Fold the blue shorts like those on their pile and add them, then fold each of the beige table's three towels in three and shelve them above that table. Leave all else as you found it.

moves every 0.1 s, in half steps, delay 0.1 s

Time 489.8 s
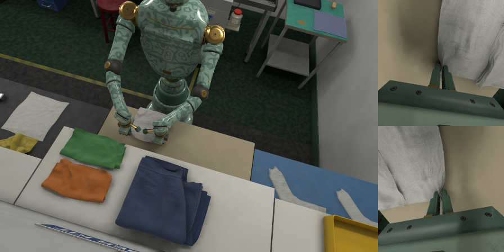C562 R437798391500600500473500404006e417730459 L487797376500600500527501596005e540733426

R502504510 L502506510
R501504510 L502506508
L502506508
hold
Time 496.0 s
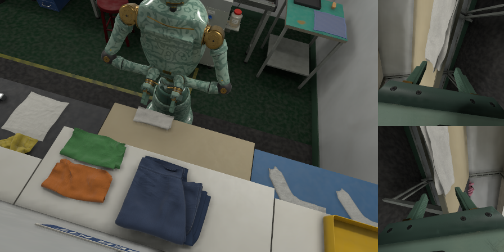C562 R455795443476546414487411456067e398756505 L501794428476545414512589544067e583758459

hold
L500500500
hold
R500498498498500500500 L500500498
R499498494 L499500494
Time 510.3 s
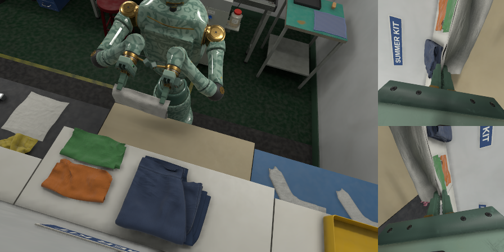C562 R444685388474538411489407464007e406711455 L491685374475538411510593536003e556714416

hold
hold
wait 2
B500501500
B501506500
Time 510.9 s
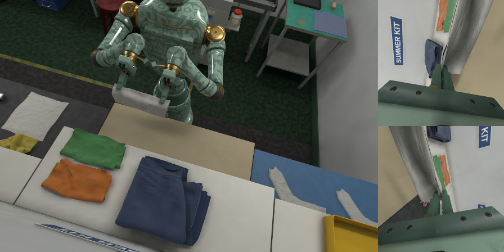C562 R444685388474537411490407464007e406711455 L491684374475537411510593536003e556714415

B504513500
B506521500
B508529501
B510537501
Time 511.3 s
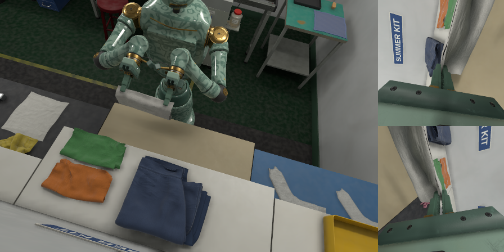C562 R449685385474537411490407464007e410711453 L496685371475538411510593536003e561714413

B512543500
B513549500
B514554501
B516559501
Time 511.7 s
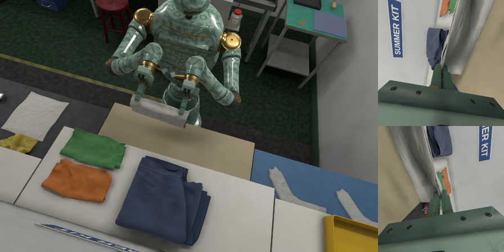C562 R467685375474537411490407464007e426711443 L514684360475538411510593536003e577714403

B517563501
B518566500
B519568501
B519569501
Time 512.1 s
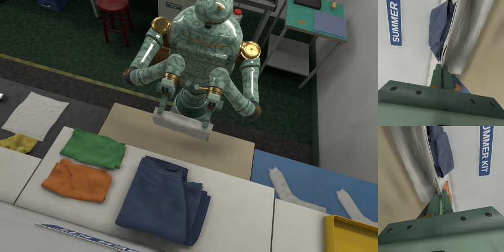C562 R492685360474537411490407464007e450711429 L539684346475537411510593536003e601714389

B518569501
B518569501
B518567501
B518564500
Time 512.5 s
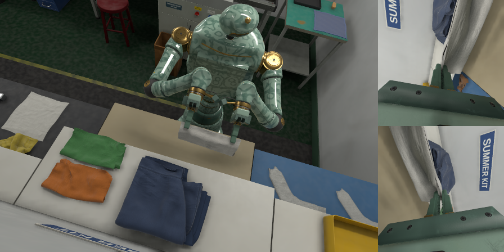C562 R519685344475537411490407464007e477711413 L566684330475537411510593536003e628714374

B517561500
B515557501
B514552501
B512546501
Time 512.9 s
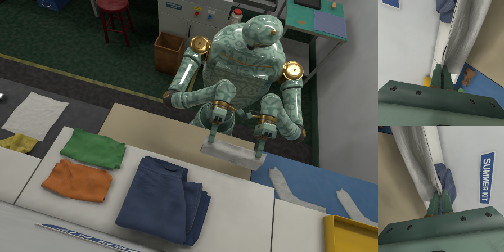C562 R542685330475537411490407464007e501711398 L589685316475538411510593536003e651714360

B511539500
B509532500
B507525500
B504517501
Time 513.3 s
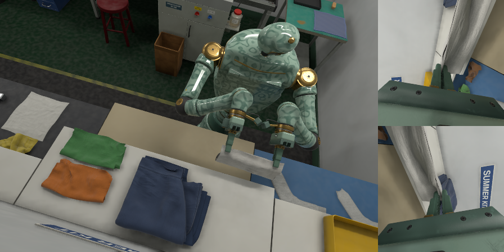C562 R556685322475537411490407464007e516711389 L603685308475538411510593536003e667714351

B502509500
hold
hold
hold
